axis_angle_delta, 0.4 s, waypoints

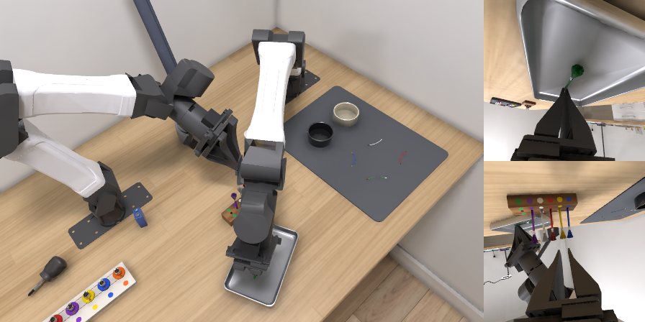R 231 -36 116, 83 28 -48, -32 95 -1, 14. L 400 -141 18, 31 -48 -82, 84 54 0, 2. Camera 630 -301 761, -49 35 -80, 65 75 -8

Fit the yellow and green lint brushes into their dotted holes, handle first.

right position: 0.0 0.0 0.0; rotation: -0.97 0.22 -0.07 0.1; gripper: 1.4
left position: -0.2 0.3 0.3; rotation: 0.74 0.67 0.09 1.1; gripper: 0.0
